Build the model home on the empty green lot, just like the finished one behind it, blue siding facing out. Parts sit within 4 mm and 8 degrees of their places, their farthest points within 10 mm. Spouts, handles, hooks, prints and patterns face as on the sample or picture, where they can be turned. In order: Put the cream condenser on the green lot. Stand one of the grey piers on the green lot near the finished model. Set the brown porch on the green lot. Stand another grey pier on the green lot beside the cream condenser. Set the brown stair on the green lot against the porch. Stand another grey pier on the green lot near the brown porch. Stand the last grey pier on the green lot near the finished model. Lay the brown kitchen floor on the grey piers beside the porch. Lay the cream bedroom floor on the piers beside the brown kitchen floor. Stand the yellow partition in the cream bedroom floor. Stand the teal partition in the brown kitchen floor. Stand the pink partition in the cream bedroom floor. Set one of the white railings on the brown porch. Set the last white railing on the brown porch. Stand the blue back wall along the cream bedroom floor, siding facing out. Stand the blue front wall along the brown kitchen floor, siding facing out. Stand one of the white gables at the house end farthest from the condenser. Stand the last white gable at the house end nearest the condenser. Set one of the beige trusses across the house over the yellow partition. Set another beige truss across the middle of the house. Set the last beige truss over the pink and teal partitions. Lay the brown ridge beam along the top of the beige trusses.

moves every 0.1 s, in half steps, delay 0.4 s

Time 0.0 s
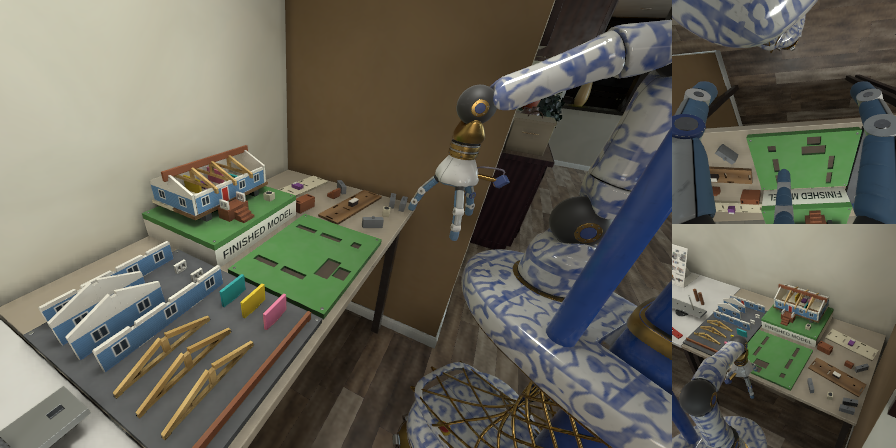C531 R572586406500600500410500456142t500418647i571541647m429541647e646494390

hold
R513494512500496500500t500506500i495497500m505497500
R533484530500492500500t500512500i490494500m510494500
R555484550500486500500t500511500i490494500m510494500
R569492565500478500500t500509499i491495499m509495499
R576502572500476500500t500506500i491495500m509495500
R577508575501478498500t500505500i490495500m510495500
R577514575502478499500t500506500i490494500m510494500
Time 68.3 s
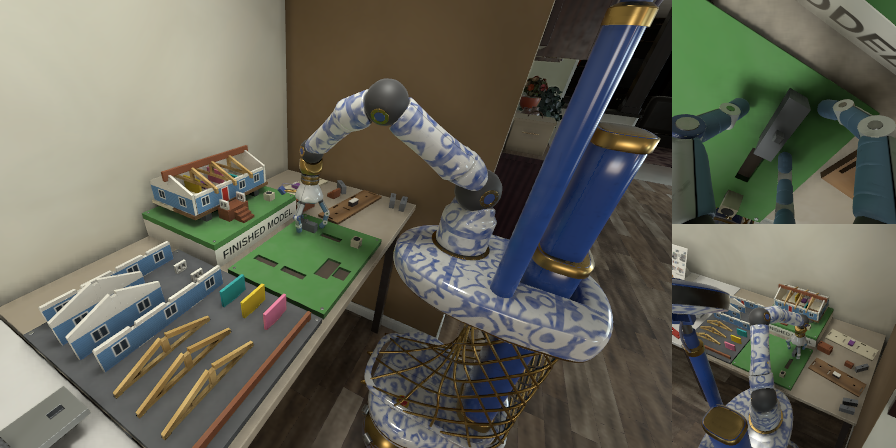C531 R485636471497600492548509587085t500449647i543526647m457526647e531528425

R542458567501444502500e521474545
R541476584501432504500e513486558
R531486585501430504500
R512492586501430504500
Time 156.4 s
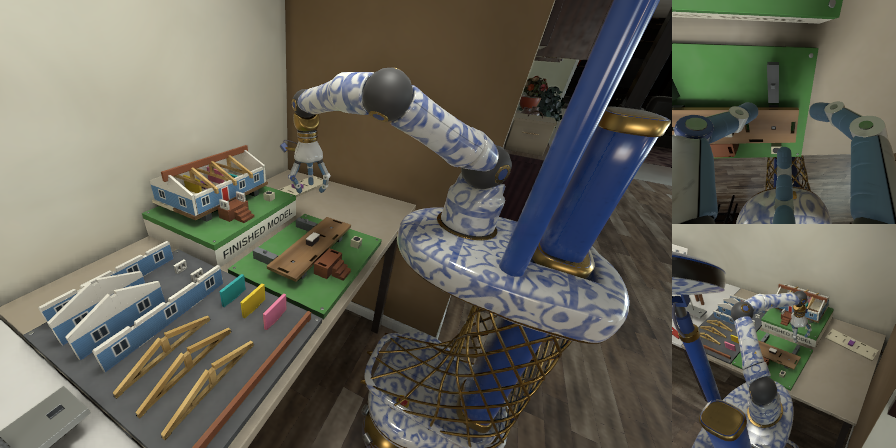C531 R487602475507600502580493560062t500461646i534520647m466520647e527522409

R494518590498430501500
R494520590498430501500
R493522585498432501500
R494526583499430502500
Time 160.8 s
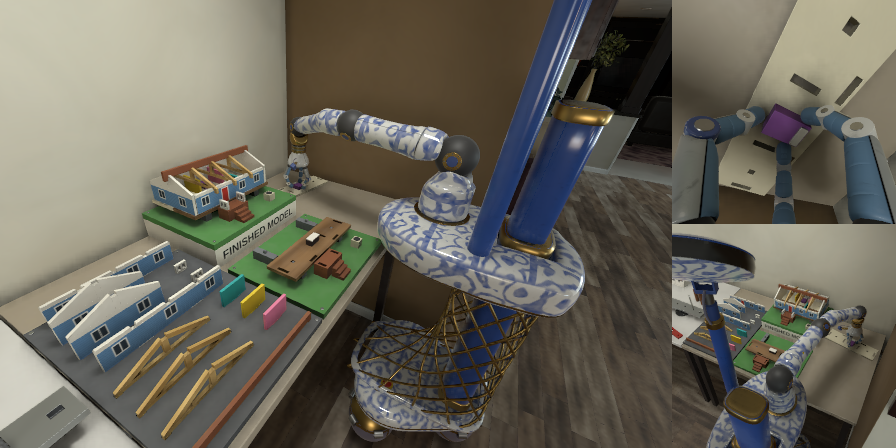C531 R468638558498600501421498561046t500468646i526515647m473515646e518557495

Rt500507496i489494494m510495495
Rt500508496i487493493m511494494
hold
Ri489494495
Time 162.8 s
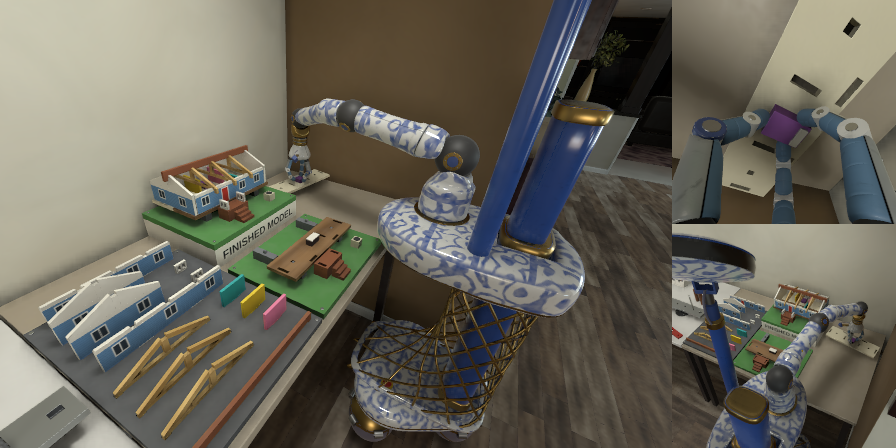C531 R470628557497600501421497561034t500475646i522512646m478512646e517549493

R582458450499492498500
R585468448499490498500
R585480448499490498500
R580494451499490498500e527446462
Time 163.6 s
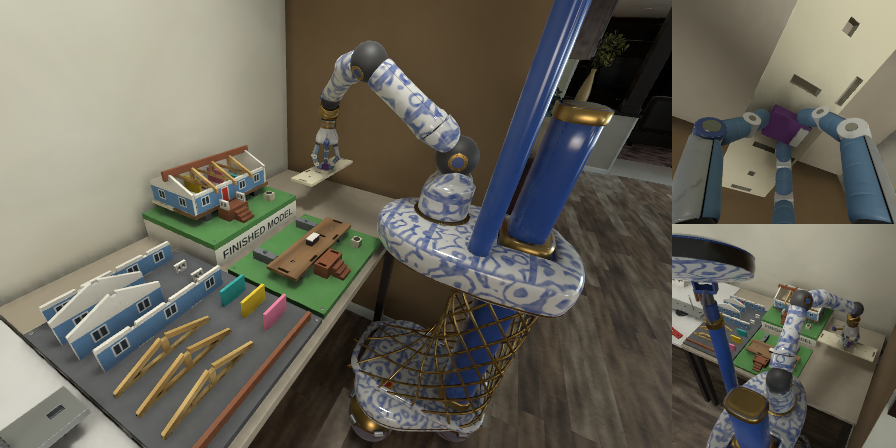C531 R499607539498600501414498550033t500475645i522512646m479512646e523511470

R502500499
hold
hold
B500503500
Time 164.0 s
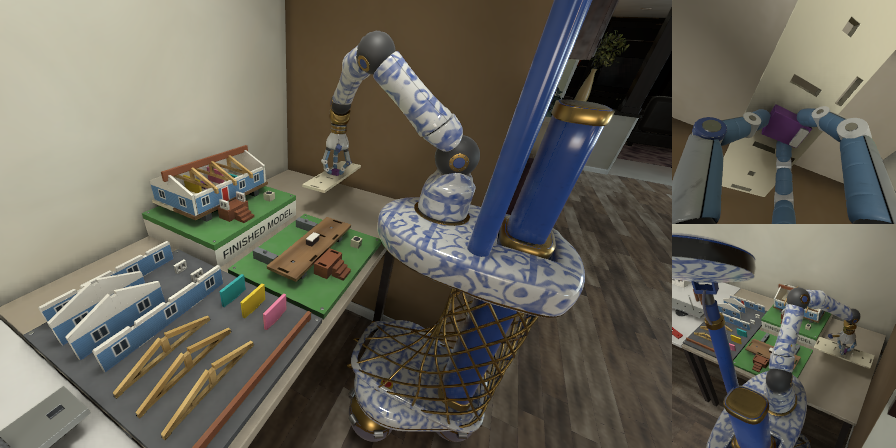C531 R507610534498600500412498548033t500475645i522512646m479512646e526506467

B499508500
B498513500
B498519500
R500498500 B498525500
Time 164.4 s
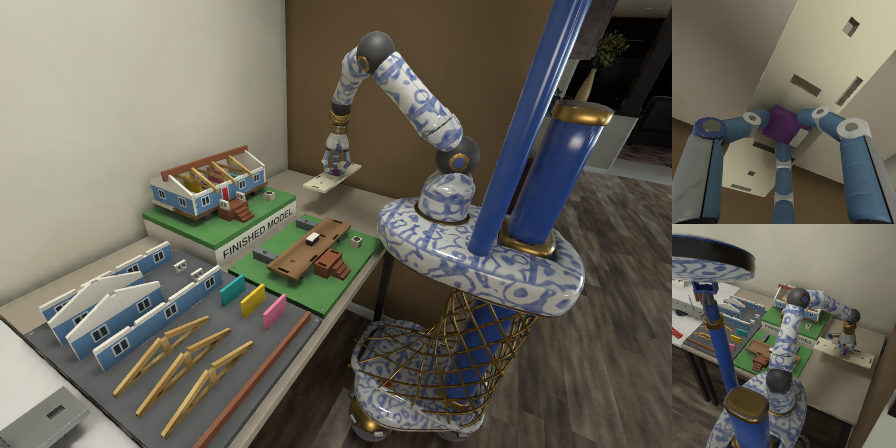C531 R507610534499600500412499548033t500475645i522512646m479512646e526506467

B497530500
B496533500
B496538500
B496542500
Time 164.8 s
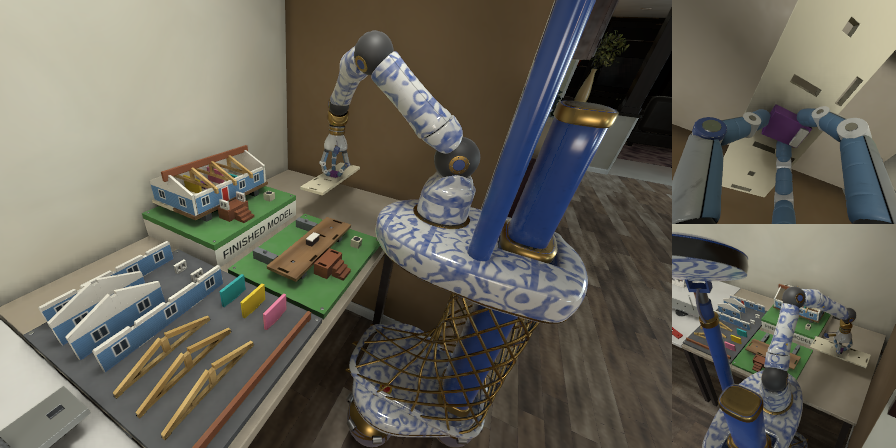C531 R505610528499600500412499548033t500475645i522512646m479512646e525506462

Rt500511496m516493493 B496546500
B495549499
B495551499
B494552500
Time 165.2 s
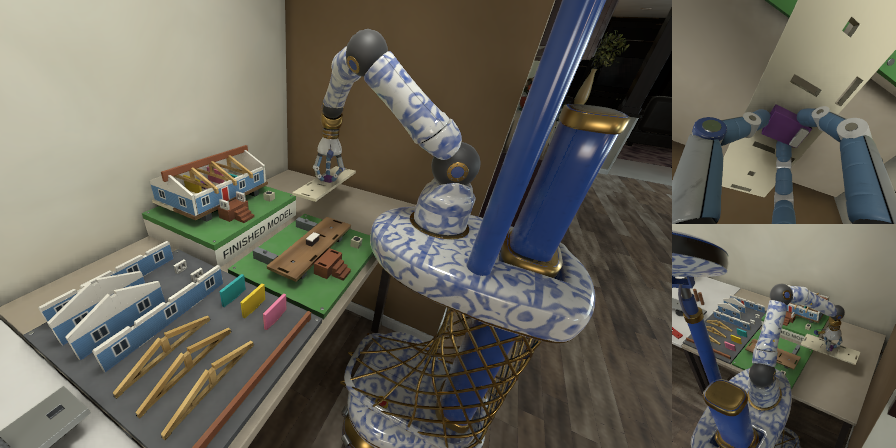C531 R499610515499600500412499548033t500475645i522512646m479512646e519506449

B494554500
B494554500
B495554500
B495554500
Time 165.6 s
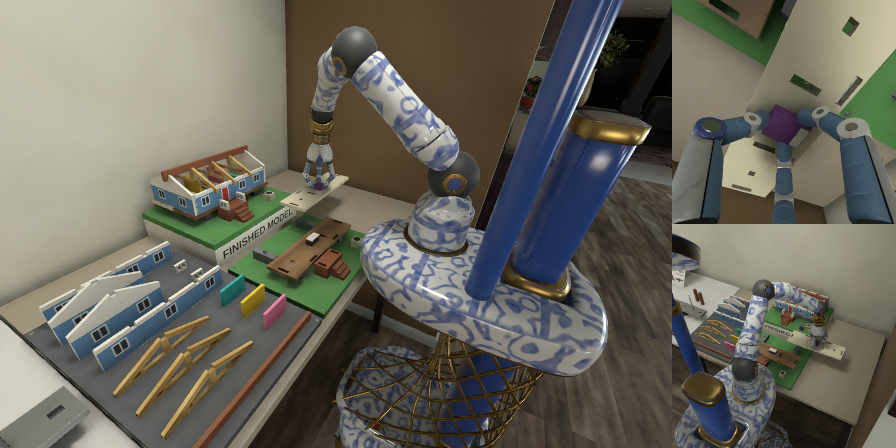C531 R491610495499600500412499548033t500475646i522512646m479512646e511506430

B495552500
B495550500
B495548500
B495545499
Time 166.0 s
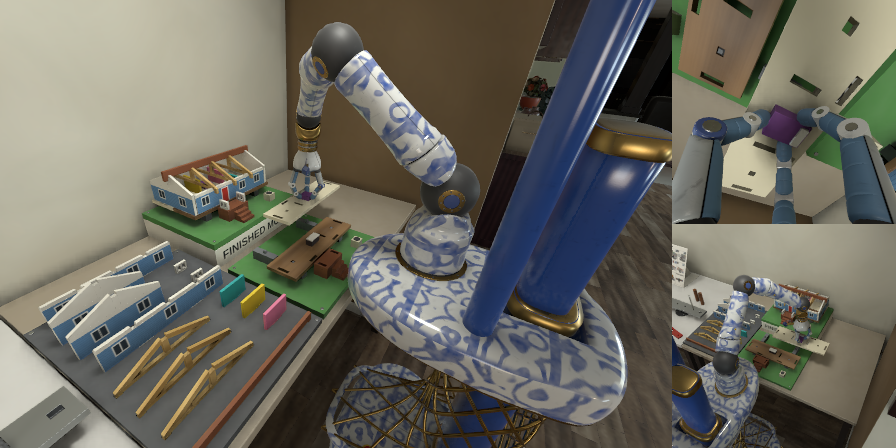C531 R482610474499600500412499548033t500475646i522512646m479512646e502506409

B496543500
B496539500
B497534500
Ri482492492 B497529500
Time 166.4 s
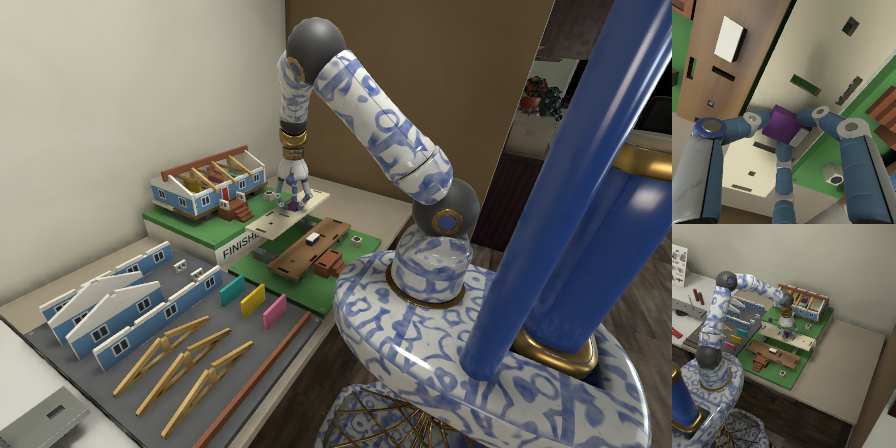C531 R474610454499600500412499548033t500475646i522512646m479512646e494506389

B497524500
B498519500
B499513500
B499507500
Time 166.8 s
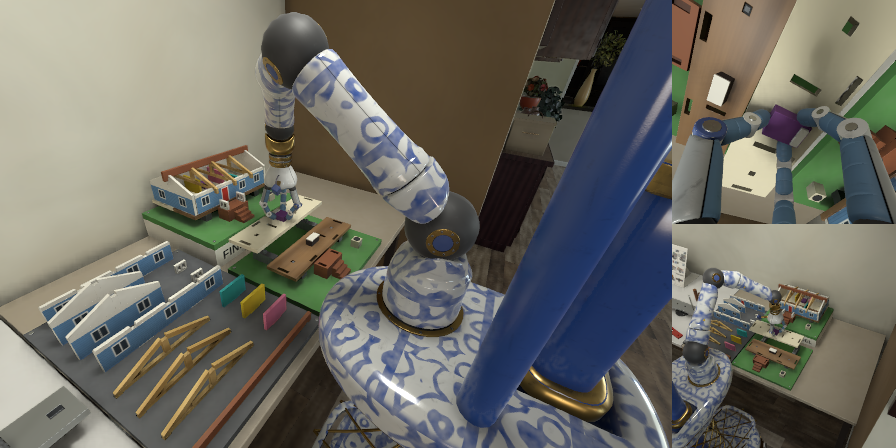C531 R468610440499600500412499548033t500475646i522512646m479512646e487506373

hold
hold
hold
hold
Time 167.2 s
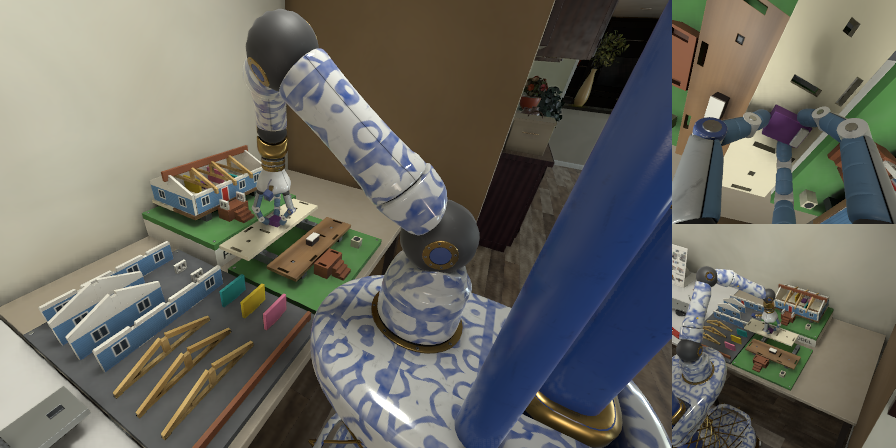C531 R465610433499600500412499548033t500476646i521512646m479512646e484506366

hold
hold
hold
R500496500e503504497
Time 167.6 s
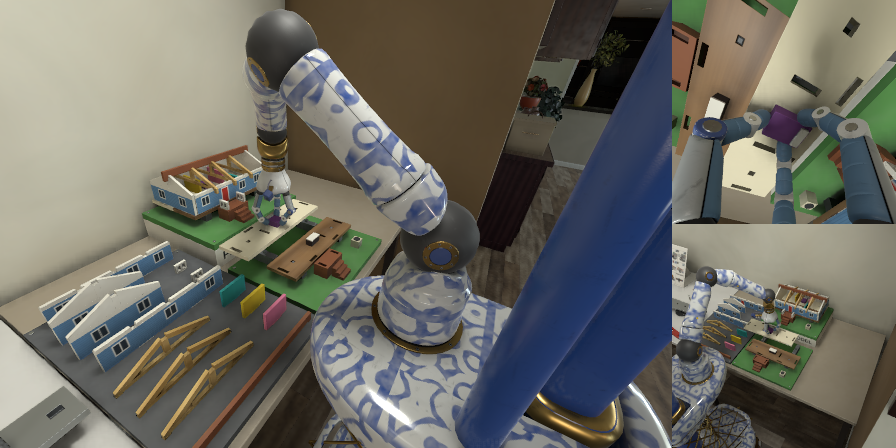C531 R465610433499600500412499548033t500476646i521512646m479512646e484506365

Re508510494
Re510516492
Re511518491
Re510518492
R500498500e508518494
R500500500e505514495
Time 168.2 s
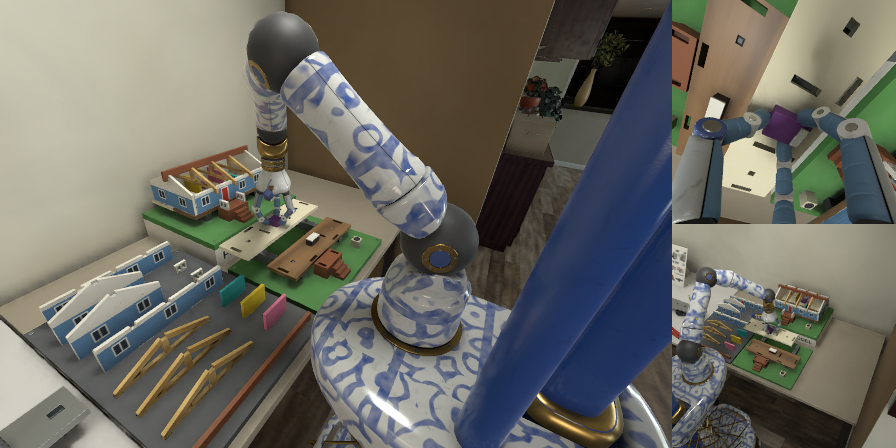C531 R465610433499600500412499548033t500476646i521512646m479512646e484507365

hold
hold
hold
hold
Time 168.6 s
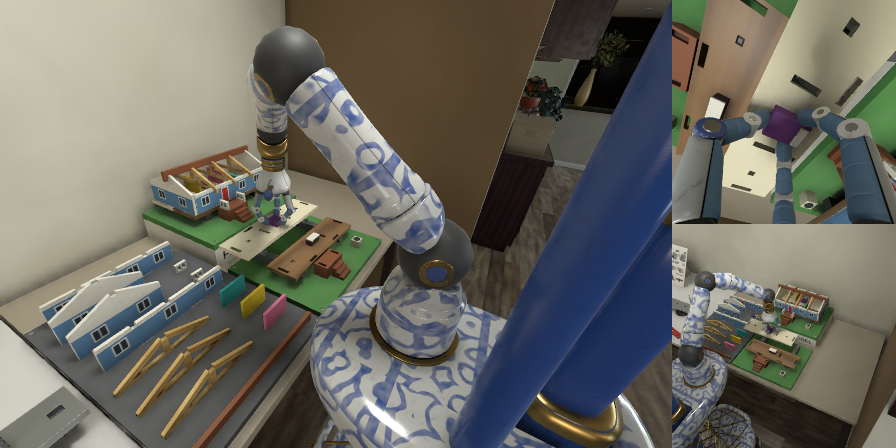C531 R465610433499600500412499548033t500476646i521512646m479512646e486511363

hold
R506484510
R513472522
R524486542499500502500
R530512556
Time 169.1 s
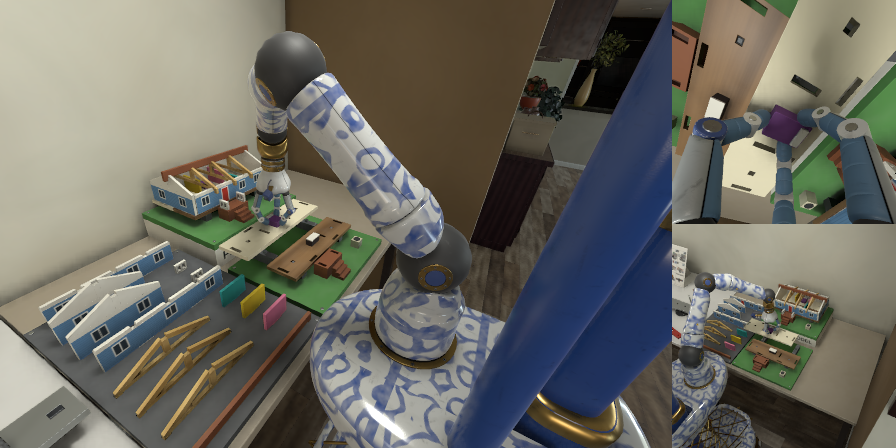C531 R465610433499600500412499548033t500476646i521512646m479512646e487512363

R529542554499502502500
R522558539
R514558525e486532529
R508546510
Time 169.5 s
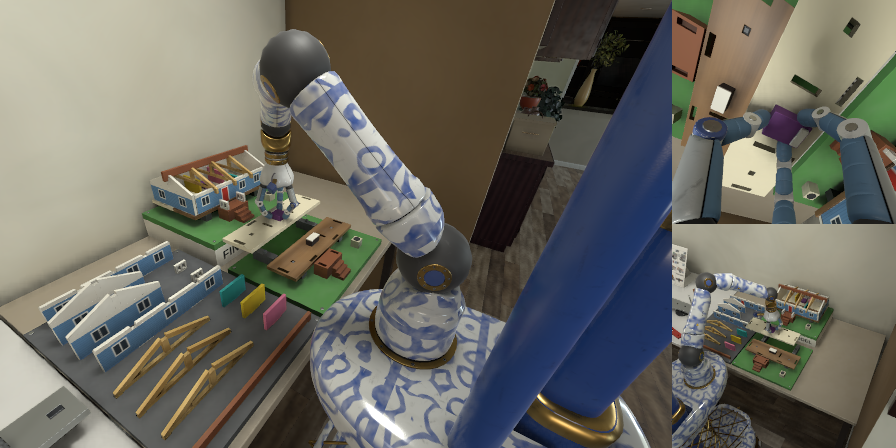C531 R467607437498600500412498548033t500476646i521512646m479512646e488512366

R503526503
hold
hold
hold
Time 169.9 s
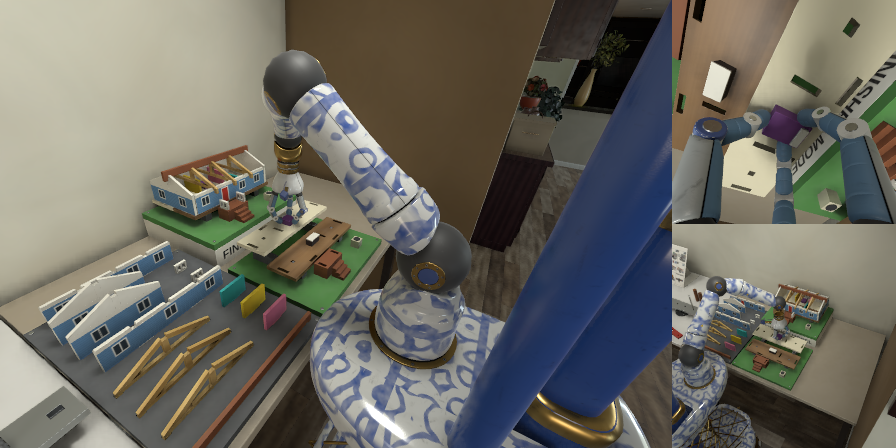C531 R472618446497600499413498549033t500476646i521512646m479512646e486518375

R500500500
R500506500502500501500
R498510499
R498510499
R500508500
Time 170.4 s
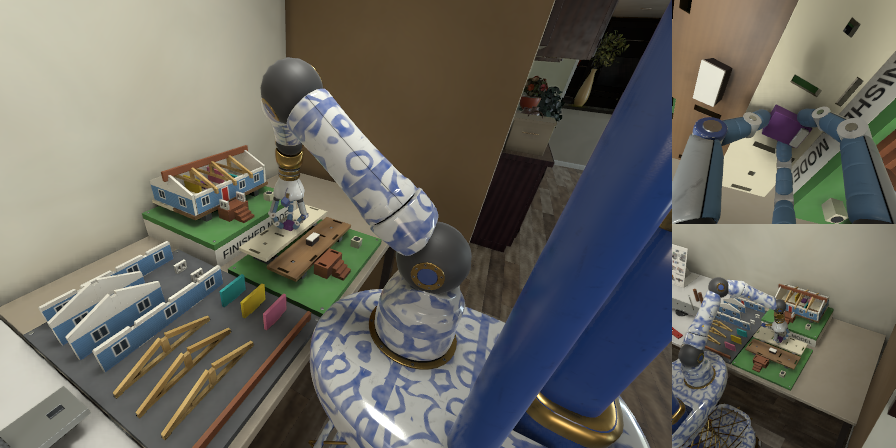C531 R472621447497600500413498549033t500476646i521512646m479512646e485520376

R500508500
R500510500
R502510501t500510496i482491491m517494492
R502510501
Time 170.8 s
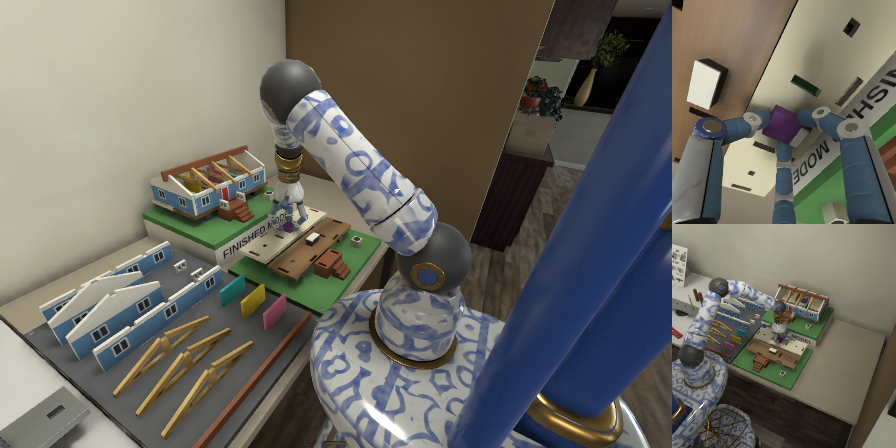C531 R472623447497600500413497549033t500476646i521512646m479512646e485520377

R500510500
R500506500
hold
hold
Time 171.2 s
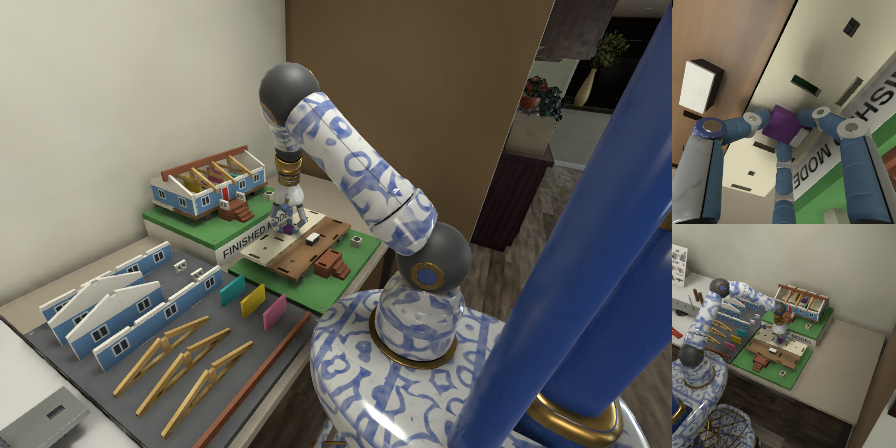C531 R472626447497600501413497549033t500476646i521512646m479513646e484521377

Rt500506498i489495495m510496496
R500500500t500501500i498499500m502499500
Rt500499500i501500500m499500500
Rt500498500i501501500m499501500
Rt500498500i501501500m499501500
Rt500498500i502501500m498501500
Rt500497500i503502500m497502500
hold
Rt500498500i502502500
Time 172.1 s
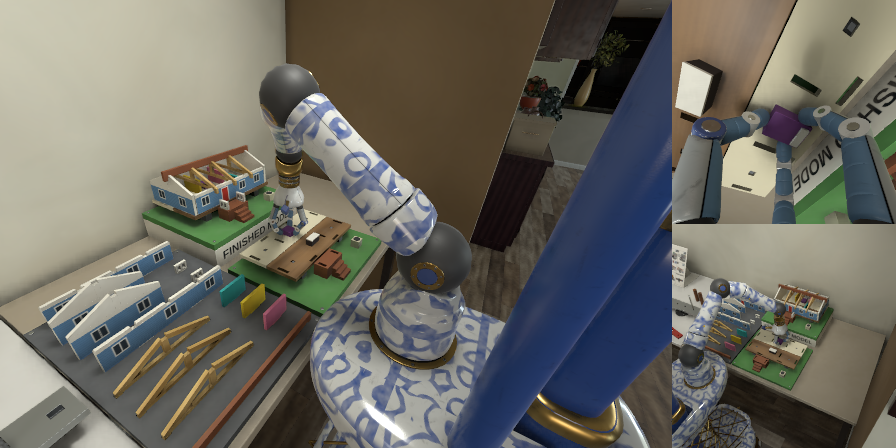C531 R472627447497600501413497549037t500473646i524513646m477513646e484522378

R500502500t500498500i502501500m498501500
Ri501501500
hold
Rt500499501m499500501
hold
R500482500
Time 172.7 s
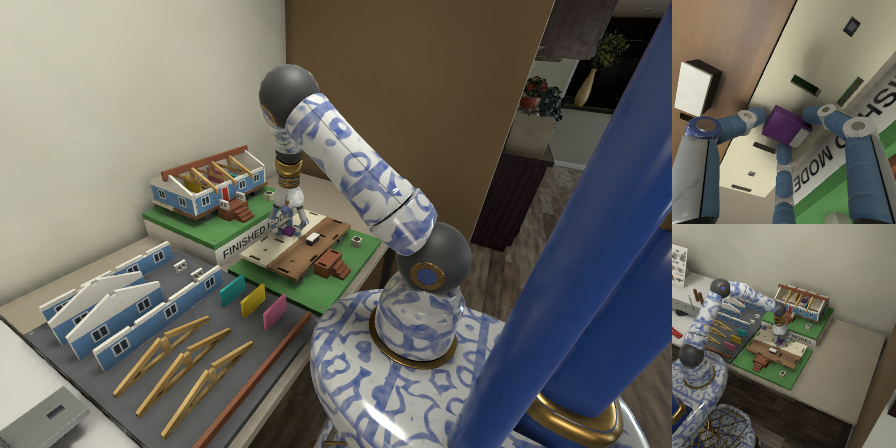C531 R472627447497600501413497549045t500470646i527515646m474515646e484522378

R500454500
R497440481
R491444450e508460446
R484460421
R481478404499500498500
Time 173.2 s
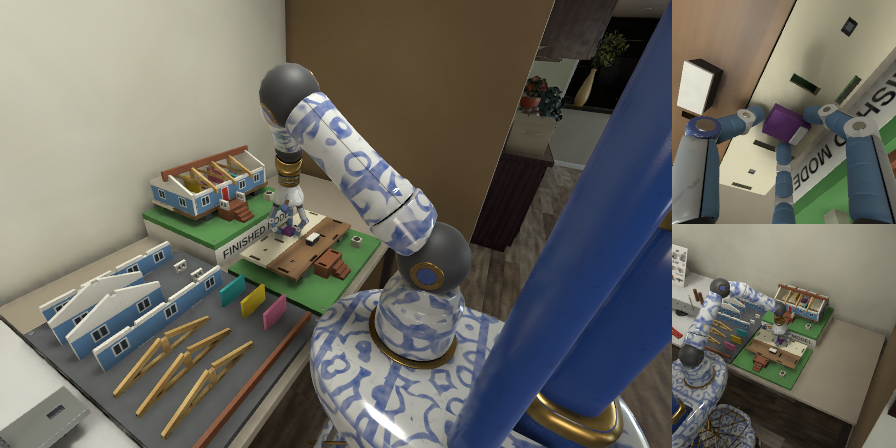C531 R472623447497600501413497549048t500468647i527516646m472516647e485520377

R480494399
R478500397
R479504395499500498500e513476429
R480506397e513482431
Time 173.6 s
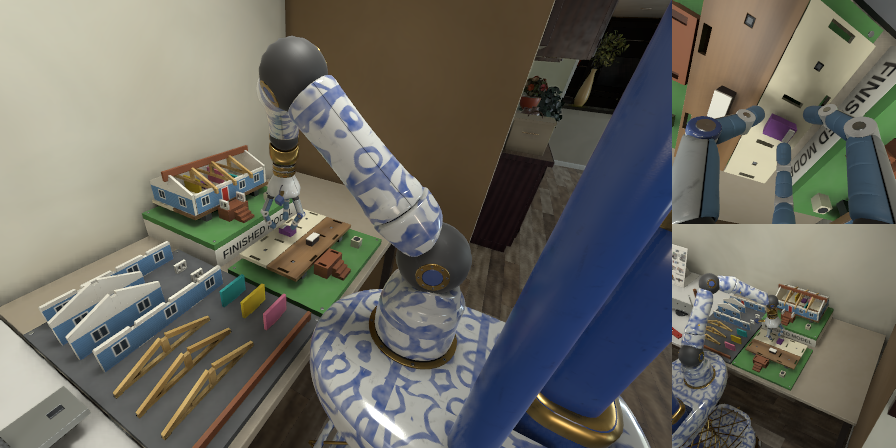C531 R470615435497600501413497549048t500468647i527516646m472516647e487513367

R480510397e515484436
R480512397
R480516399
R481520404499500498500
